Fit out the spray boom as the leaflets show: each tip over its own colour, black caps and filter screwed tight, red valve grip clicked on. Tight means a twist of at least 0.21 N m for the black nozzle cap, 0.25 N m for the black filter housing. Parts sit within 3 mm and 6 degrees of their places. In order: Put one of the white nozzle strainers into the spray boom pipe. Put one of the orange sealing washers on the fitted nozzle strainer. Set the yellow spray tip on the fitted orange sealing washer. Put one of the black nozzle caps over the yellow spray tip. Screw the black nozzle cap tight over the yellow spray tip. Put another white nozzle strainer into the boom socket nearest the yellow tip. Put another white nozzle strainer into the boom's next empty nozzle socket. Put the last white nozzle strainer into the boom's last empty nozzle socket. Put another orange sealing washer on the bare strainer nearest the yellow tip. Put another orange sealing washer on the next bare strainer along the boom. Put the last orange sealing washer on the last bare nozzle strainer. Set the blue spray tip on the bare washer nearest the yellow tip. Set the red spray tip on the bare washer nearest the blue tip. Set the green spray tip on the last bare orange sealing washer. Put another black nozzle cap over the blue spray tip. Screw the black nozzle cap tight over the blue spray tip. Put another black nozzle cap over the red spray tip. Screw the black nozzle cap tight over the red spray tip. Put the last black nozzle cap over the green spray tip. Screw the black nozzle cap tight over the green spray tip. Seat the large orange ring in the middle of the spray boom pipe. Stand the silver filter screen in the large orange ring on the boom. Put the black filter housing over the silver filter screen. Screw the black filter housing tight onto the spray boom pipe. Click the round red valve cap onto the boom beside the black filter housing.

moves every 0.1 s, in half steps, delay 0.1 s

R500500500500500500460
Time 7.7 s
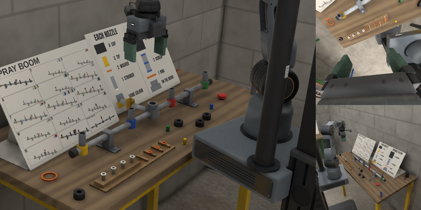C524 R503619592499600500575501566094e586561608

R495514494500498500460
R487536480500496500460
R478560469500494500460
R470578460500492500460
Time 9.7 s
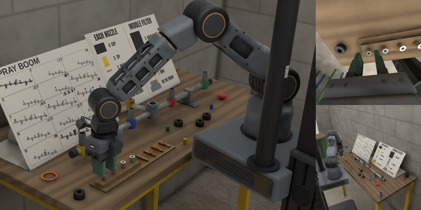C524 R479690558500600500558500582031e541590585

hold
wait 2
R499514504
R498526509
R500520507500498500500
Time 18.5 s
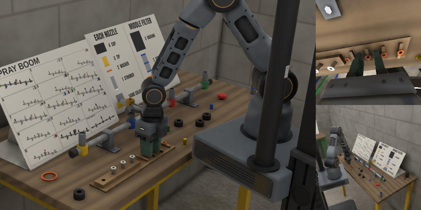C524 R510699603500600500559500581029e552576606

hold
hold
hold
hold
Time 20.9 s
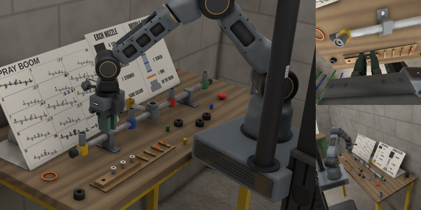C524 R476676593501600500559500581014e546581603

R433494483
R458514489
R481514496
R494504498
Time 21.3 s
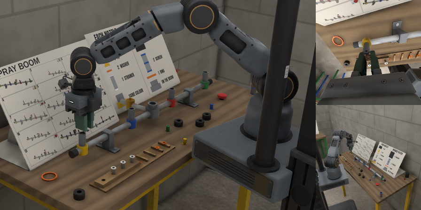C524 R461674589501600500559500581014e537590601

hold
hold
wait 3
R502508501
R502514501
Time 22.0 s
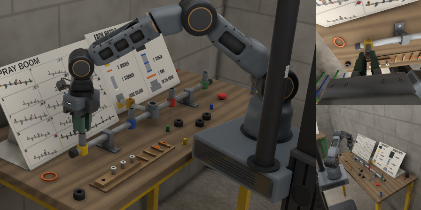C524 R460675589500600500559500581014e537591601

R502516501
R500512500
R500508500
hold
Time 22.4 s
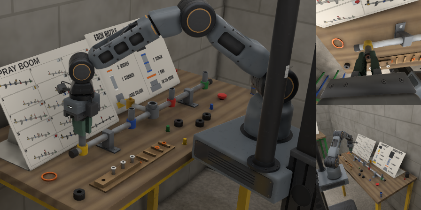C524 R461678589500600500559500581014e536592601

hold
R502502501500500500511
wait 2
R500502500
hold
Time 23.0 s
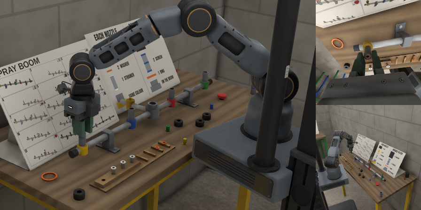C524 R461678590500600500559500581025e536592601

hold
hold
hold
hold
R511478506500500500505
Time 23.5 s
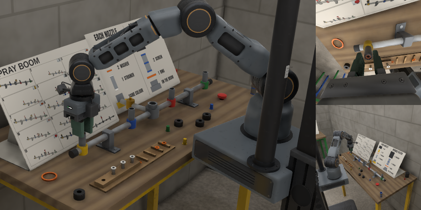C524 R461678589500600500559500581025e536592601

R526460512500496500500
R550474523500482497500
R573502532500468493500
R587516540499462492500
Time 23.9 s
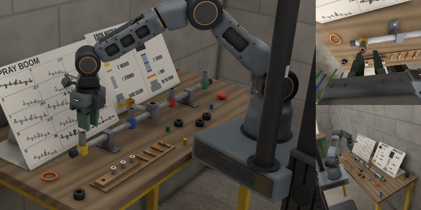C524 R466673592500600500554500584026e541586602

R596518542499460492500
R602520544499460492500
R601520545499462492500
R601520545500462493500
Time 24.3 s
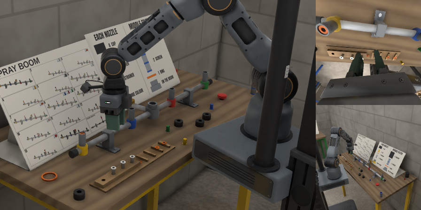C524 R487677601506600500527498596030e551577606

R603520547500460493500
R599520544499462492500
R601520545499462492500
R601520545499462492500
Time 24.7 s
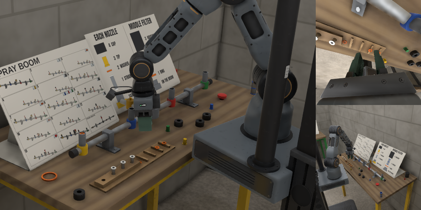C524 R508682611510599502498498600030e560570610

R599520544500462493500
R592520541500460493500
R582520537499460492500
R560530527499476494500
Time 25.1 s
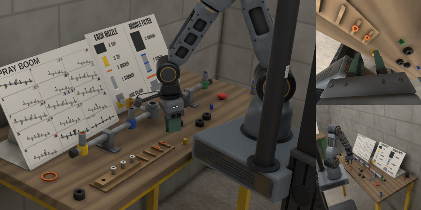C524 R530687620514599506469499595030e568566613

R538540516
R515530506
hold
hold
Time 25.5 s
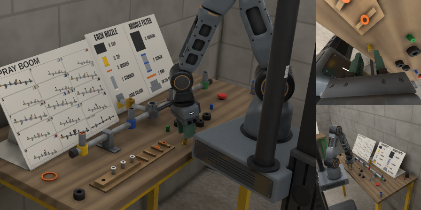C524 R539693624516598507459500591030e566568615

hold
hold
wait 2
R500512507
R499524512
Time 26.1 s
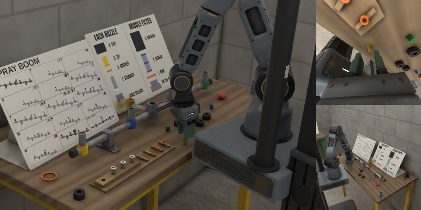C524 R539693624516598507460500591030e566568615

R498530509
R499528504
R502518501
hold
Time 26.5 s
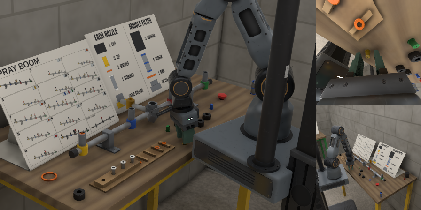C524 R538699626516598507460500591030e560571617

hold
hold
hold
R500500500500498500479
hold
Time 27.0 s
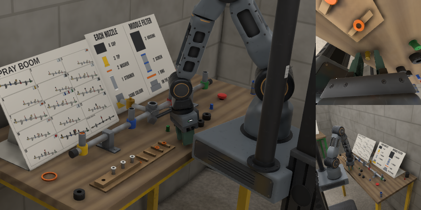C524 R538700626516598507459500591030e559571617

R500500500500500500500
hold
hold
hold
hold
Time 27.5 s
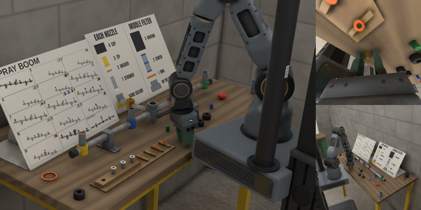C524 R538700626516598507459500591022e559571617

hold
R500500500500500500497
hold
R500500500500500500497
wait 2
R494474498
R483448492500502500500
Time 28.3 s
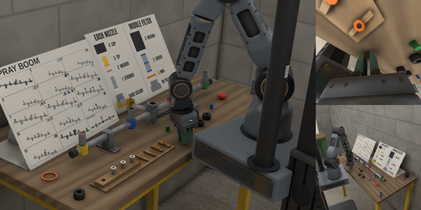C524 R538700626516598507459500591011e559571617

R457448480500516500500
R430462467500530500500
R411472459500536500500
R406472455500538500500
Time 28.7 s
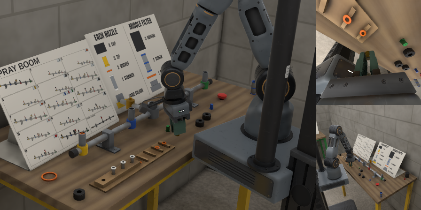C524 R529690622516599505470500595011e564568614

R402470454500540500500
R400470453500538500500
R400470453500538500500
R403472453500538500500
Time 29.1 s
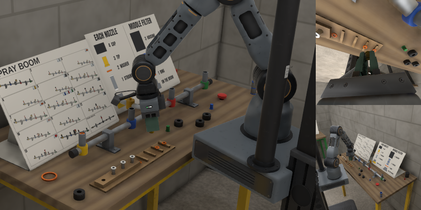C524 R509683612518598501498500600011e557572610

R403472453499538502500
R400470453499538502500
R402470454502538501500
R404472455502538501500
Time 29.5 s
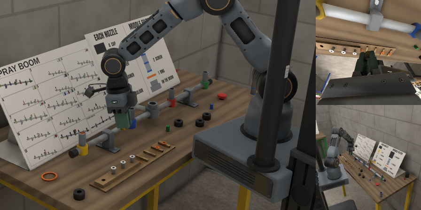C524 R487677601517598495527500596011e548579607

R402472454499538502500
R405476457499538502500
R430496467499528502500
R462514481499514502500
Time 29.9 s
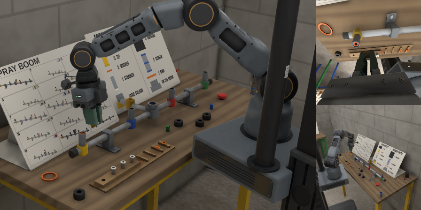C524 R466670591515598491553500585011e537590604

R485514494
R496506499502502501500
hold
hold
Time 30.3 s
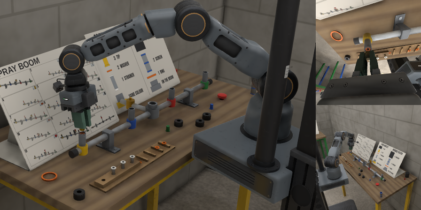C524 R461673589514598490559500581011e533595603

hold
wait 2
R499508502
R500514503
R500518503
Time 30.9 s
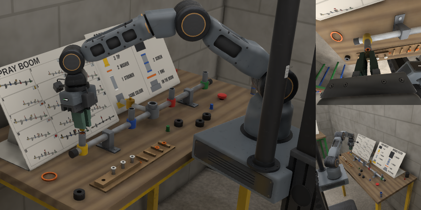C524 R461673589514599490559500581011e533596603

R500514500
R500508500
hold
hold
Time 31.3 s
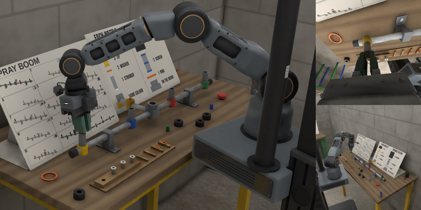C524 R461676589514598490559500581011e532596603

R499504502
R498504503
hold
R497504500
R498504499
hold
R501504498
hold
R502504501
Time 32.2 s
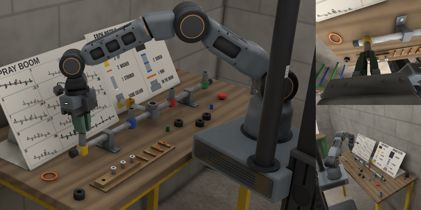C524 R461676589514599490559500581011e532597603

hold
R502504504
hold
R499504504500500500500
R498504503
R499504502
hold
R500504500
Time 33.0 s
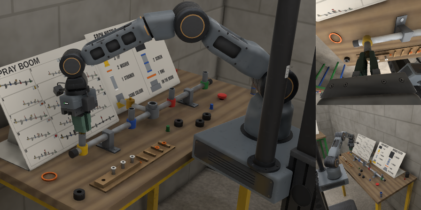C524 R461676589514598490559500581011e532596603

hold
hold
R500504500500500500511
hold
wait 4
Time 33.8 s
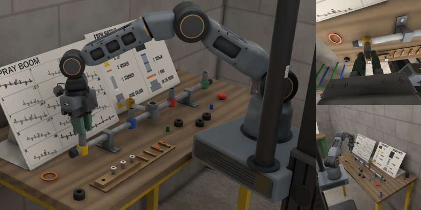C524 R461676589514598490559500581021e532596603

hold
hold
R500476500500500500526
R499454494
R502454467502500504500
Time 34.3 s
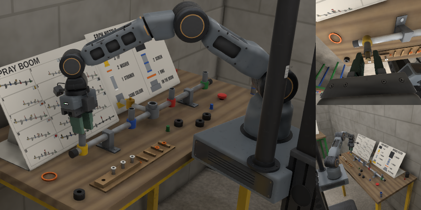C524 R461675589514598490559500581030e533596603

R505470436504500505500
R506490415505500506500
R508510406507500508500
R507530408507500508500
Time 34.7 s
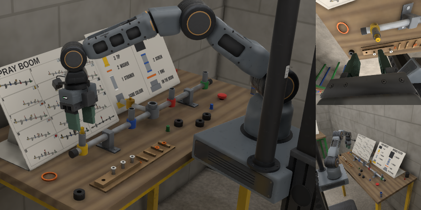C524 R462668577510599492559500581048e536593597

R506542412506500509500
R505554419504500508500
R507564423504500508500
R505568429504500508500
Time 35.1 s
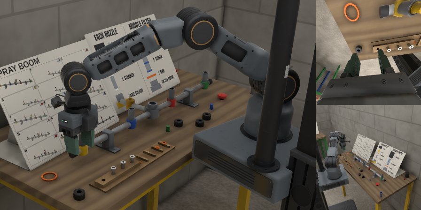C524 R463676558505600497559500581048e535598587

R505568436505500506500
R504562458
R503550480
R502528494499500502500
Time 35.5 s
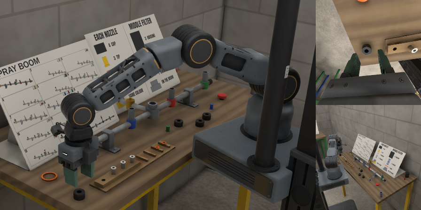C524 R464691544501600501559499581048e534607578

hold
R500500500
hold
hold
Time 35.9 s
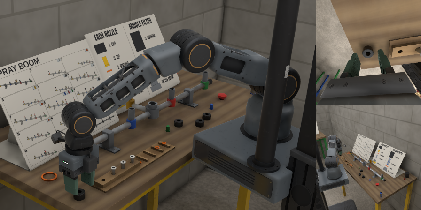C524 R465694544500600500559500581048e533609578

hold
hold
R500514500
R500530500
R500536500
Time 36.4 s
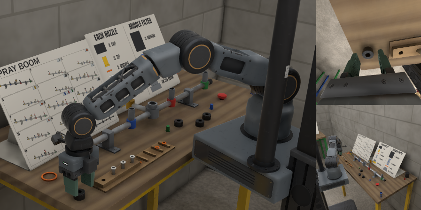C524 R465696544500600500559500581048e533609578

R500532500
R500518500
hold
hold
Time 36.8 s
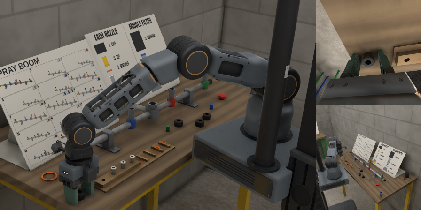C524 R464702544500600500559500581048e532613577

R500500500500500500460
R500500500500500500460
R502500501500500500460
hold
R500500500500500500460
hold
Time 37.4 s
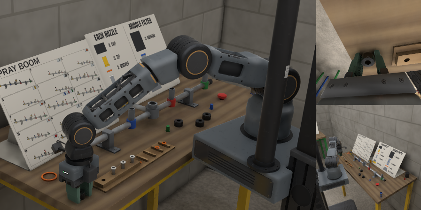C524 R465702544500600500559500581030e532613577

hold
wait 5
R500476503
R500450510500498500500
R497432528500490500500
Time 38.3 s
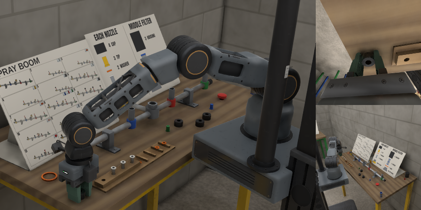C524 R464700544500600500559500581029e532612577

R496428549500480500500
R493426562500476500500
R495426566500474500500
R495430571501472498500
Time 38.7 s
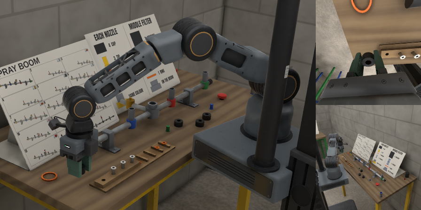C524 R464685553499600500548500587029e535601583

R493436577501470498500
R492448584500468497500
R493460590500466500500
R493472592500466500500
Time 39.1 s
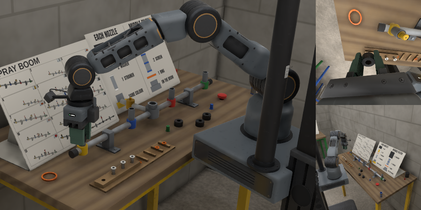C524 R462671570500600500527500596029e538592592

R493482587500466500500
R494502565501476498500
R497518538501488498500
R500516517
